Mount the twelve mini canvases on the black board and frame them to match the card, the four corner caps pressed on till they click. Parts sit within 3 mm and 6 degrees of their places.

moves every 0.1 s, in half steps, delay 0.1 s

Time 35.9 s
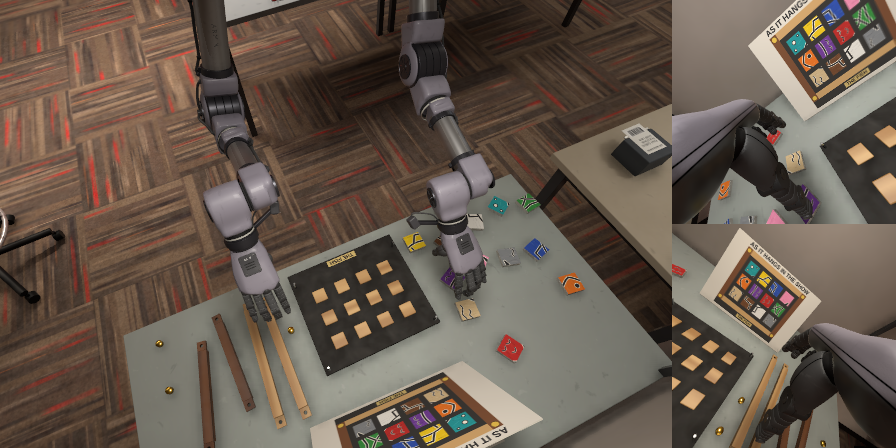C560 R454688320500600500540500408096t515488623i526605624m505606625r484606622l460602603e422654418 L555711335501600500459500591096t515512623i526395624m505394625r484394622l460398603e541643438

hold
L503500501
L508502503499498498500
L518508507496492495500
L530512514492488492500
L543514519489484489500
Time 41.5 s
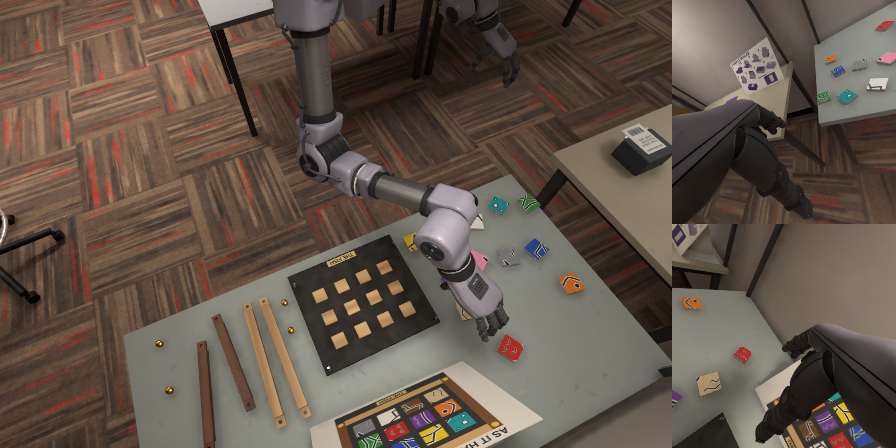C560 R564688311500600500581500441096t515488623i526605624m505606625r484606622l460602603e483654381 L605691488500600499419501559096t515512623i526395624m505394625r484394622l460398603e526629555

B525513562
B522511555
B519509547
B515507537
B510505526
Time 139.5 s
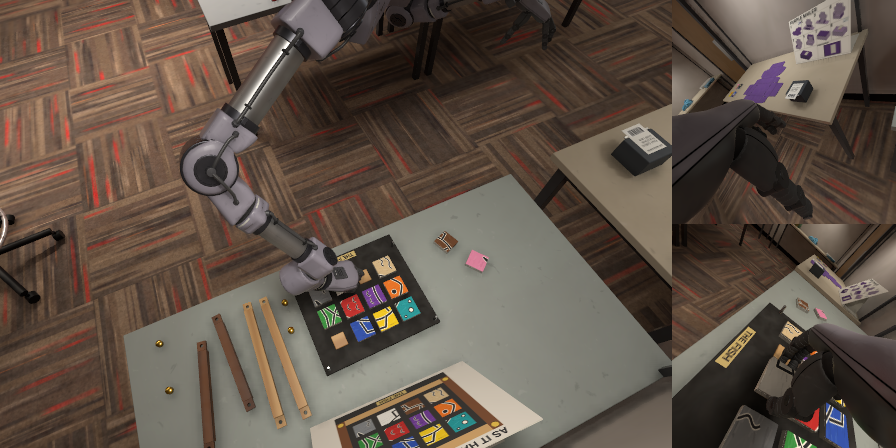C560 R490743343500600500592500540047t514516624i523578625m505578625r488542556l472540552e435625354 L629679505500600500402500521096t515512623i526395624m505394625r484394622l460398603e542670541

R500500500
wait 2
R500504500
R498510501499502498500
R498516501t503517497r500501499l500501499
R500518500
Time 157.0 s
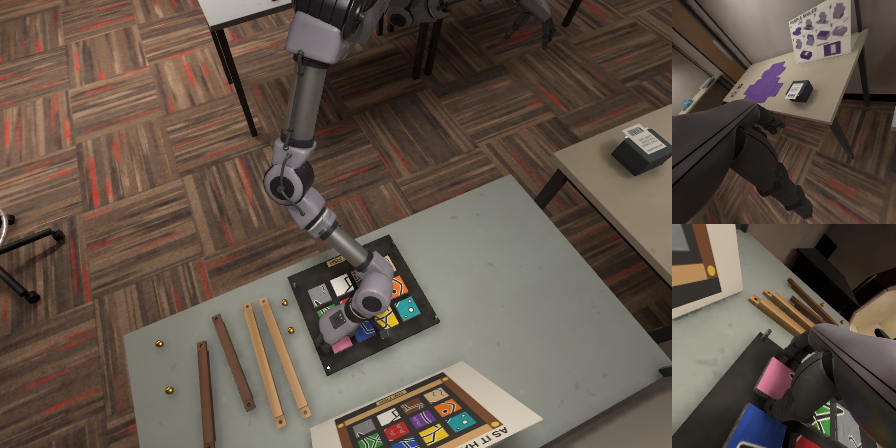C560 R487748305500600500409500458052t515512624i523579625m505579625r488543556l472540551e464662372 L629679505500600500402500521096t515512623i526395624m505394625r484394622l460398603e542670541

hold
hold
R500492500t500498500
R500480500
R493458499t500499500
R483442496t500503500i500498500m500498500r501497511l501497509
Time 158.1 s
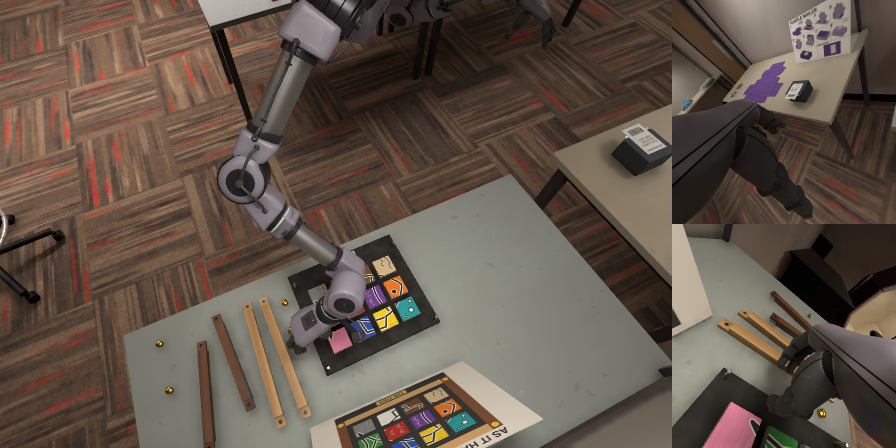C560 R465735299500600500408500460040t515519624i523574625m505573625r489540566l473537560e442641360 L629679505500600500402500521096t515512623i526395624m505394625r484394622l460398603e542670542

R371504468500506500500t500504500
R390520471t500502500i500499500m500498500r500500499
R412534477500502500500t500509498i500495499m500495498r500500498l500501498
R448534490500502500500t499500500i500499500m500500499r500500499l500501500
R476524495t500500501m500502500r500500501
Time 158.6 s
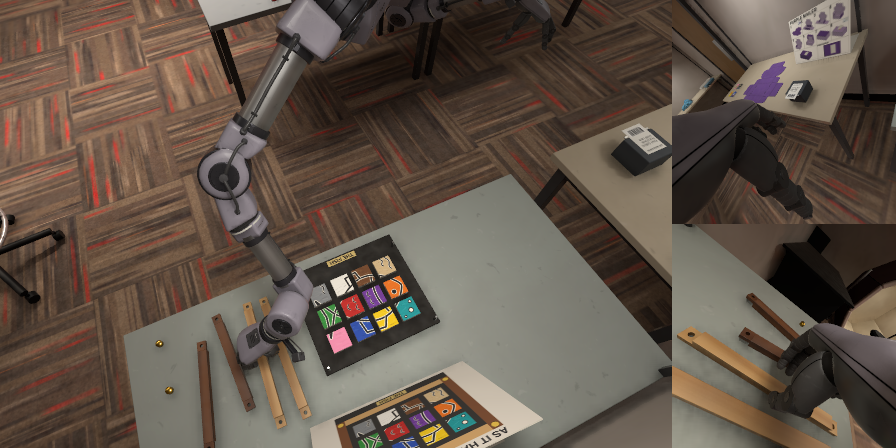C560 R438740292500600500407501463029t515525624i522569625m505568624r489540565l473538559e439636359 L629679505500600500402500521096t515512623i526395624m505394625r484394622l460398603e542670541

R493514499t500497501i500502501m500503501r500500501l500500501
hold
hold
hold
hold
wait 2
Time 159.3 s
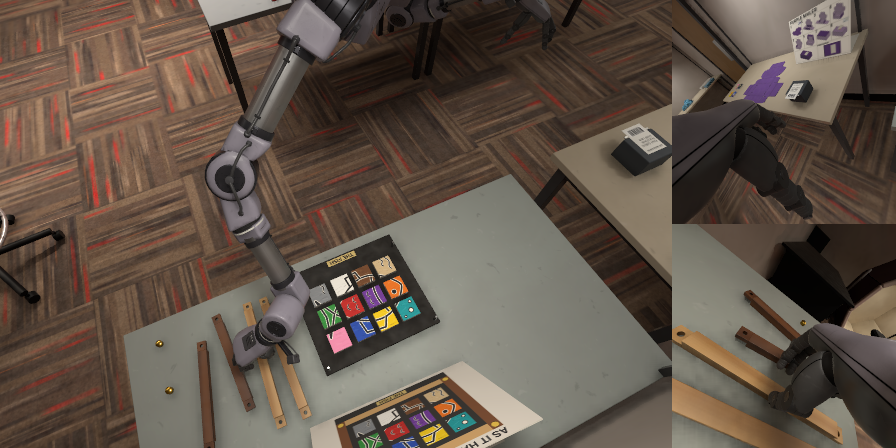C560 R437743292500600500407500463033t515523624i523571626m505571625r489540566l473538560e441640361 L629679505500600500402500521096t515512623i526395624m505394625r484394622l460398603e542670541

R501500502
hold
R500500500
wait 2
R500508500
R500518500
R500528500
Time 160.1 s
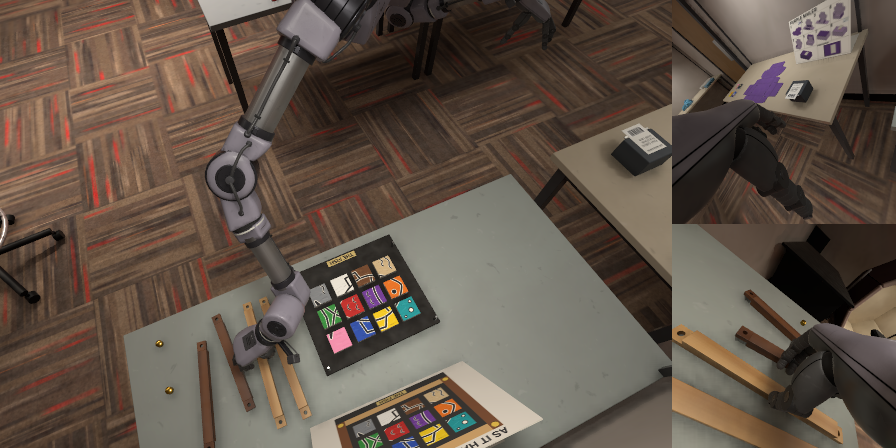C560 R437743292500600500407500463033t515523624i523571626m505571625r489540566l473538560e441641361 L629679505500600500402500521096t515512623i526395624m505394625r484394622l460398603e542670541

R500532500t500502500i500497500m500499500
R500530500t500506500i499494500m500495500
R500522500i499494500
R500512500t500505500i499493499m500495500
Rt500504500i499493499m500495500
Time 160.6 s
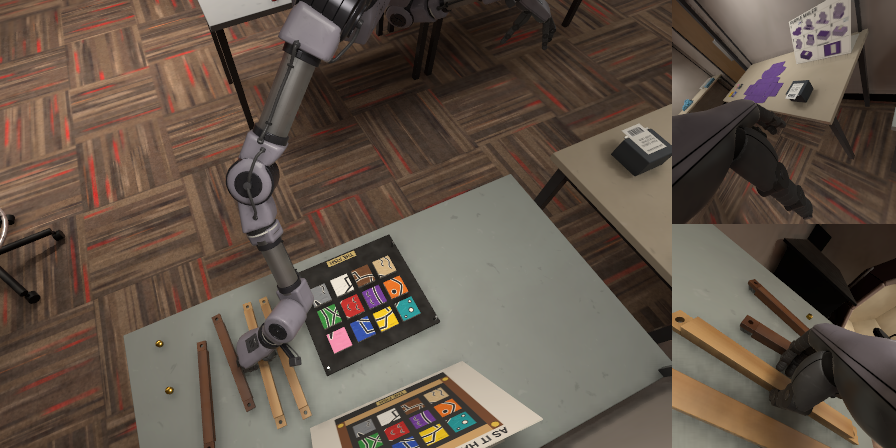C560 R437751292500600500407500463024t515527624i522566626m505567625r489540566l473538560e449649364 L629679505500600500402500521096t515512623i526395624m505394625r484394622l460398603e542670541

Rt500499500i500498500m500495500
Rm500495500
Rt501506498i500497499m500499499
Rt501515496i499493498m500497498r500500498l500500498
Rt502522494i499490497m500494497r500500497
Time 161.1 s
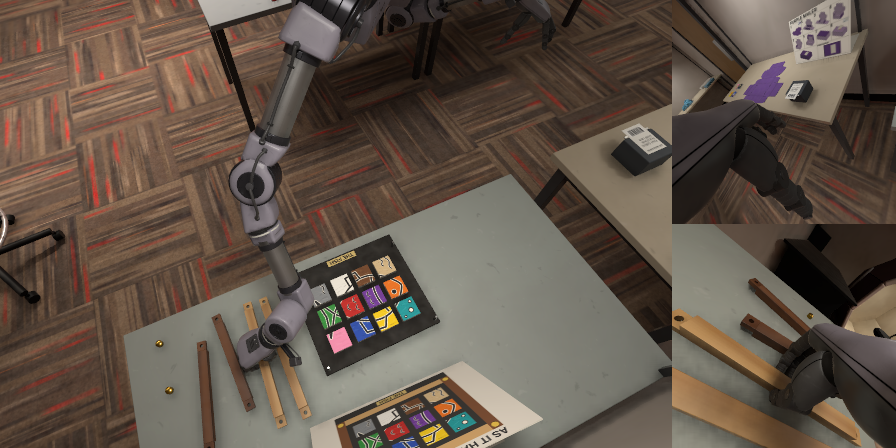C560 R437751292500600500407500463022t515526625i522563626m505563626r489540566l473538560e449650364 L629679505500600500402500521096t515512623i526395624m505394625r484394622l460398603e542670541

Rt502522493i499489496m500492496l500500497
Rr500500497
Rt502520494m500491496r500500497l500500498
R500498500l500500498
R500488500r500500497l500500498
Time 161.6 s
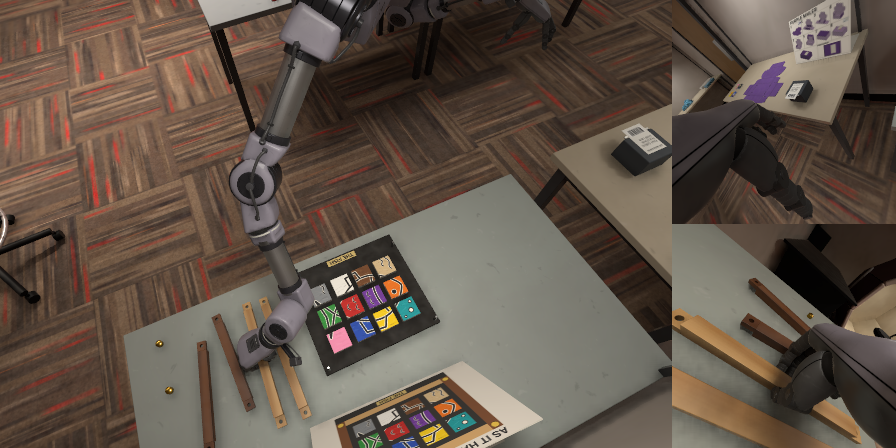C560 R437752292500600500407500463019t515529624i522563625m505563625r489540561l473538556e449650364 L629679505500600500402500521096t515512623i526395624m505394625r484394622l460398603e542670541

R500476500
R503454501500498500500r500501497l500501498
R507436506500494500500
R518436521501484502500
R531450537501474502500t503520494r500501498l500501498
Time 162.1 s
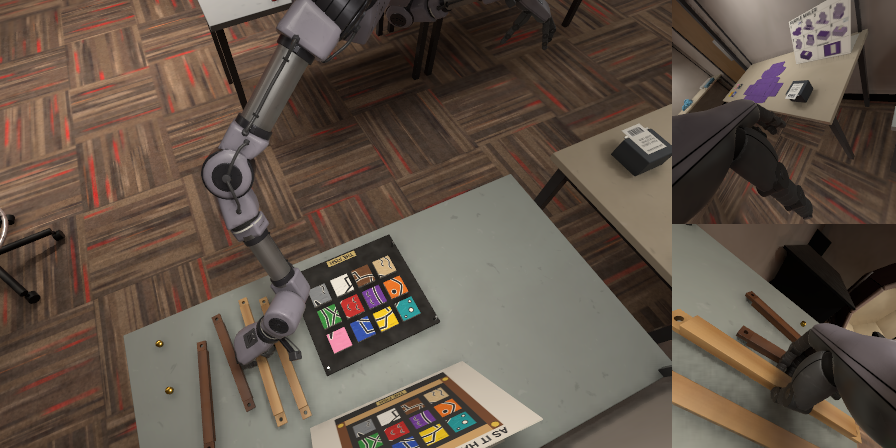C560 R439738294499600499410499457019t514529624i522563625m505563625r488541558l473539553e436634360 L629679505500600500402500521096t515512623i526395624m505394625r484394622l460398603e542670541

R542474554502466499500
R551490565502458499500
R557500569502454499500
R558502571501452497500
R558500571501452497500
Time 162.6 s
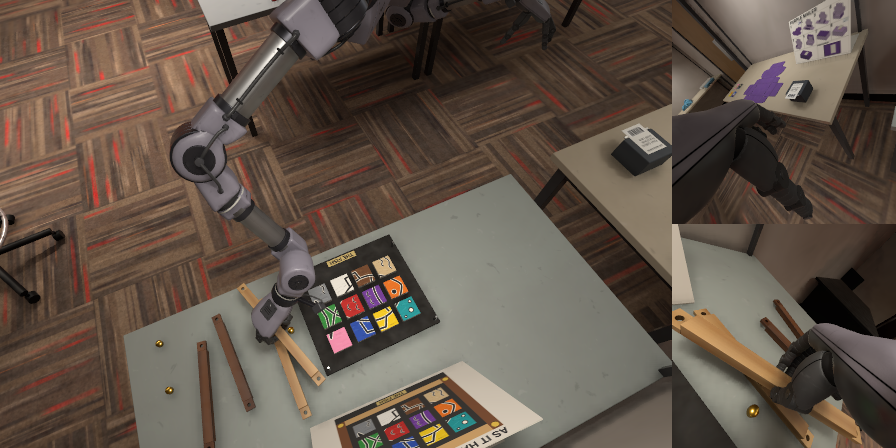C560 R453735311499600499433499426019t515529624i522563625m505563625r488542556l472540551e427627365 L629679505500600500402500521096t515512623i526395624m505394625r484394622l460398603e542670541

R557500569502452499500
R559502568500452500500
R561502572499450498500
R558502571501452497500
R557500569502452499500
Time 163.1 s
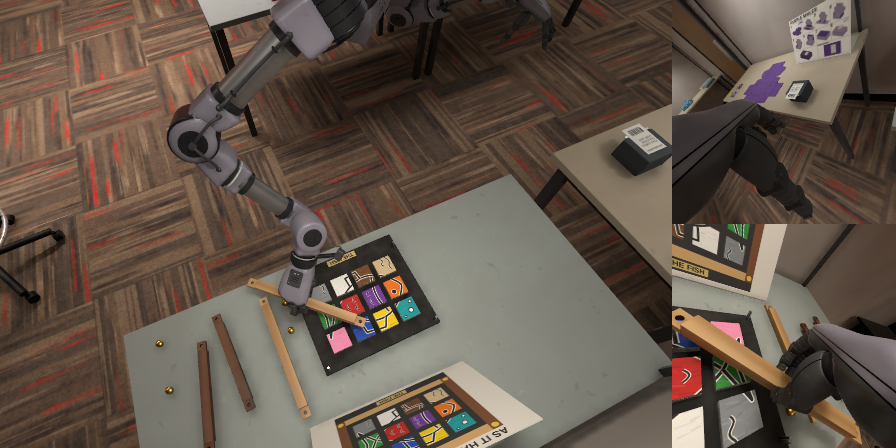C560 R468735328499600499469499405019t515529624i522563625m505563625r488542556l472540551e422632379 L629679505500600500402500521096t515512623i526395624m505394625r484394622l460398603e542670541

R558500571502452499500
R559502573499450498500
R558502571499452498500
R557500569502452499500
R554500562502456499500
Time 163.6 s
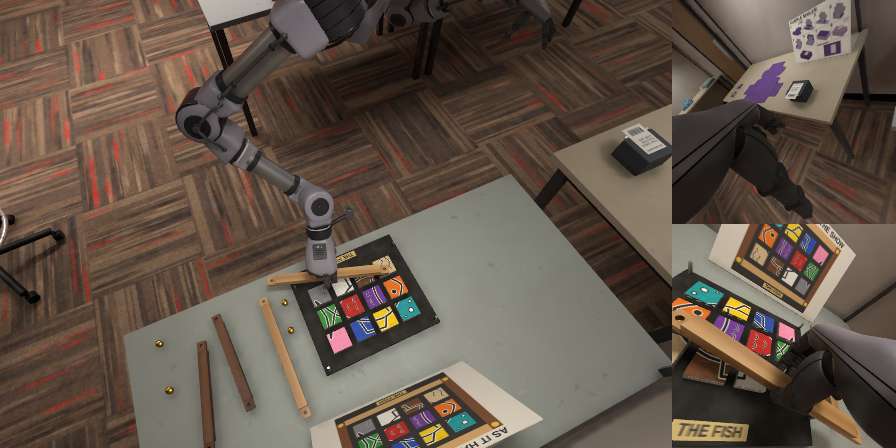C560 R484735348499600499514499401019t515529624i522563625m505563625r488542556l472540551e420638398 L629679505500600500402500521096t515512623i526395624m505394625r484394622l460398603e542670541

R546502552501462497500
R533504538501474497500
R518508523502484499500
R509512511
R503514503
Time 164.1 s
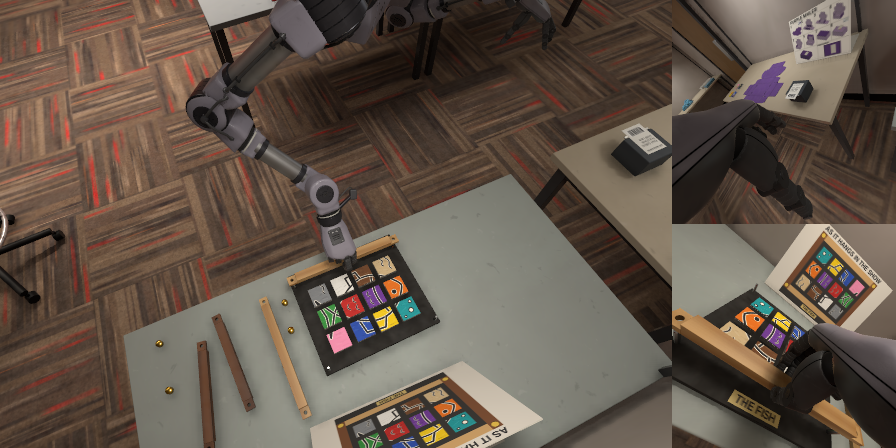C560 R493736359500600499539499408019t515529624i522563625m505563625r488542556l472540551e422642409 L629679505500600500402500521096t515512623i526395624m505394625r484394622l460398603e542670541

R500510500
hold
hold
hold
R500500500500498500500
R500502500
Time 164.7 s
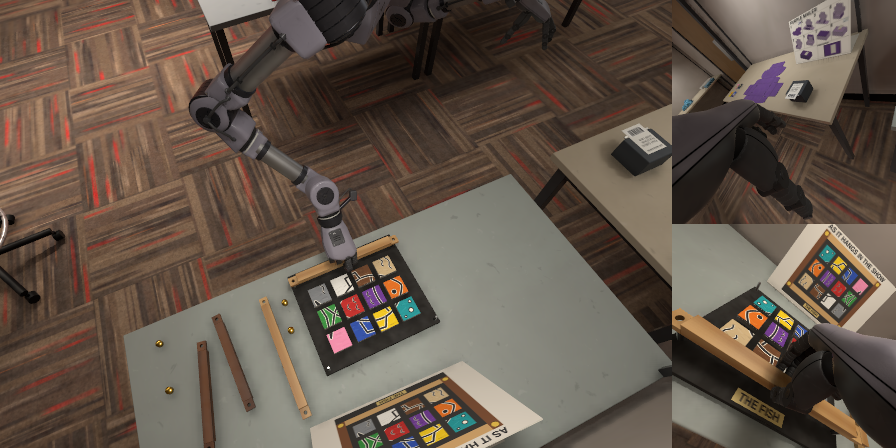C560 R493738359500600500540500408019t515529624i522563625m505563625r488542556l472540551e423643410 L629679505500600500402500521096t515512623i526395624m505394625r484394622l460398603e542670541

R500506500
R502510499
R500510500
R498510501
R500510500
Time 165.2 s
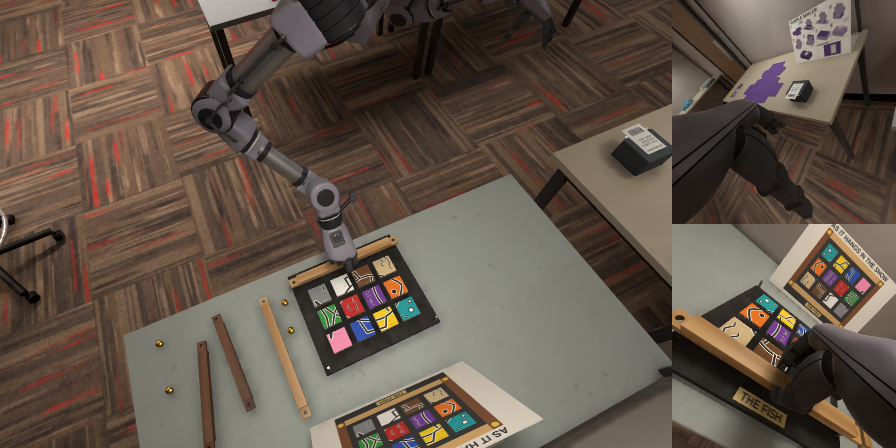C560 R493740359500600500540500408019t515529624i522563625m505563625r488542556l472540551e424644410 L629679505500600500402500521096t515512623i526395624m505394625r484394622l460398603e542670541

R502510499
R500508500
hold
hold
hold
R500506500
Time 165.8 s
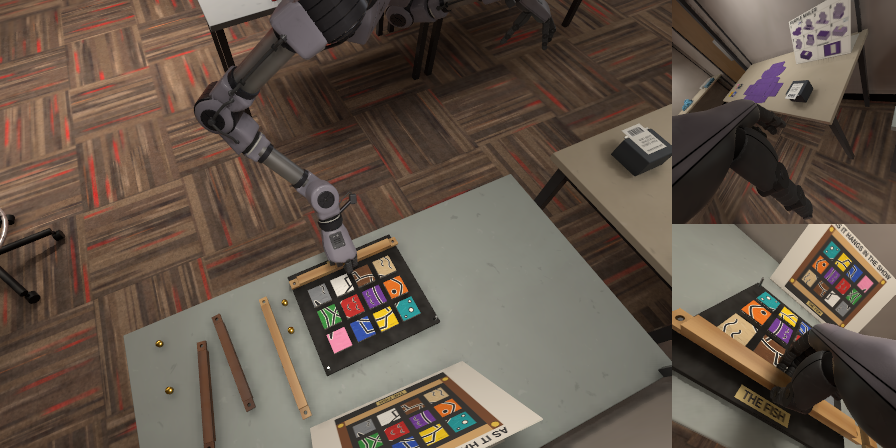C560 R493742359500600500540500408019t515529624i522563625m505563625r488542556l472540551e425646411 L629679505500600500402500521096t515512623i526395624m505394625r484394622l460398603e542670541

R500510500
R500516500
R498520501
R500516500
R500512500t502515496i499491498m500494498r500501500
